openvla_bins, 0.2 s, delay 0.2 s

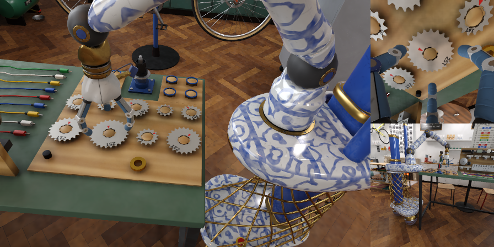R -201 -8 651, -8 71 71, 25 70 -67, 93, tips 0 -55 147, 47 27 147, -47 27 147. Base. Camera 1401, 8 -70 -71

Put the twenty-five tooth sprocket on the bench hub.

126 138 138 128 128 128 168 128 128 128 128 128 128 128 128 128 128 128 128
